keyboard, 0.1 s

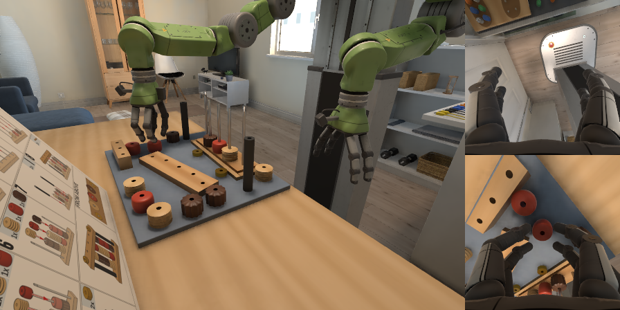R -230 251 665, 1 100 0, 22 0 98, 34, tips 19 -25 146, 18 25 147, -18 26 147, -18 -26 146. L 274 287 556, 0 100 0, -28 0 96, 126, tips 18 74 147, 18 -74 147, -18 -74 147, -18 74 147. Base. Camera 1095, 0 43 90, 100 0 0

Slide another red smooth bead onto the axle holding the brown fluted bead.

R> f8 x7 thumb 0 -5 0 index 0 7 0 middle 0 7 0 ring 0 -7 0
